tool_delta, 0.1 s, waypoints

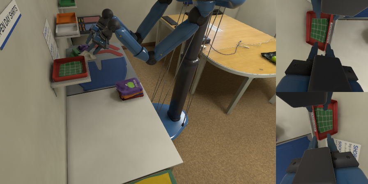R -312 519 1030, -55 73 -40, -69 -67 -28, 34. L -280 519 935, -68 74 0, 72 66 20, 29. Base. Camera 1023, 2 68 73, 100 -3 0

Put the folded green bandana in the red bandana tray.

R498490489503501501525 L499511489497501499528 B500500500
